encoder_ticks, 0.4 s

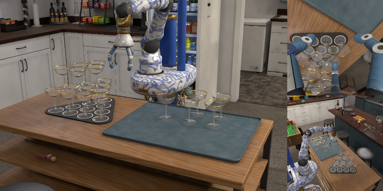R joints -55 39 -67 83 35 79 -12, 548 108 255, 5 -2 -100, 100 -1 5, 90, tips 0 -53 147, 46 26 147, -46 26 147. Torso joints 588. Base. Camera 1931 956 633, -84 -45 -31, -47 88 -2
1423,2489,1284,2988,2447,2949,1915,90,0,-53,147,46,26,147,-46,26,147,588,0,0,2048

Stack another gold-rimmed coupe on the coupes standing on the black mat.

1307,2515,1292,2995,2469,2940,2029,91,0,-54,147,46,27,147,-46,26,147,589,0,0,2048
